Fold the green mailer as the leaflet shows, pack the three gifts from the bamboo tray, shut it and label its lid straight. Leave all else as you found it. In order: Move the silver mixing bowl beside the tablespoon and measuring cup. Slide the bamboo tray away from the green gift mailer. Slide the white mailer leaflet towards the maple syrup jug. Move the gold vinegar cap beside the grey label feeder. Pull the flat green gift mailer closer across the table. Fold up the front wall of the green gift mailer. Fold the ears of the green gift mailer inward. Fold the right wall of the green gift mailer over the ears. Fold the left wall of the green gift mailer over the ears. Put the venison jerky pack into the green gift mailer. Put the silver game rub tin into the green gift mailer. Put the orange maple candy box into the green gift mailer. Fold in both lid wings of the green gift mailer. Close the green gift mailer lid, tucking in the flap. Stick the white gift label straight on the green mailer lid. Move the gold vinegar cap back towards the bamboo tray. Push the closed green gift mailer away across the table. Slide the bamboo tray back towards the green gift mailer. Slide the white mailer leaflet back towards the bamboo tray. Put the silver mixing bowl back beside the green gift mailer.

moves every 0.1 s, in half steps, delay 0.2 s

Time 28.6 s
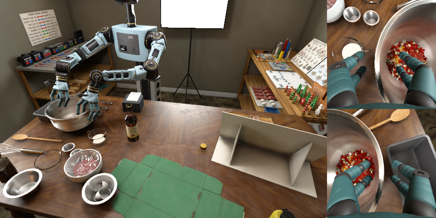C535 R341644474483587453413510549042t519470631i519529631m481529631r481470631e344602577 L392644445468586461413490549078t518547631i519453632m481454632r481546632e479601501

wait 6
R500494503 L501496502
R501480502 L501478502
R501458502 L501456502
R503428503 L502424506
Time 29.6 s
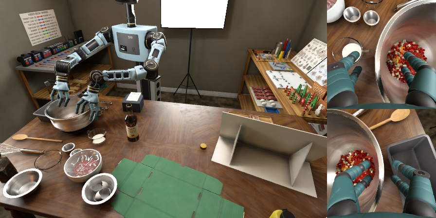C535 R341644474483587453413510549043t519470631i519529631m481530631r481470631e344602577 L392644445468586461413490549090t518553631i519447631m481447631r481553631e479601501

R502404509498496501500 L507400512
R509394532492482499500 L528398542
R516398565483464501500e439490570 L554416580e565488487
R524412597474446501500 L577442616500502500500e594502491
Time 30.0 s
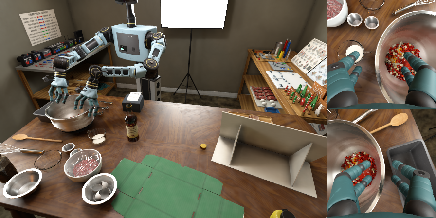C535 R341635474483586452413510549043t519470631i519529631m481530631r481470631e343599576 L393635445468586461413490549090t518553631i519447631m481447631r481553631e479598500

R529428622470432502500 L589464640500508497500
R534442634467424501500 L585482653500526494500
R535448638466422503500 L573492655499548490500
R537450637464420501500 L554500645501568486500
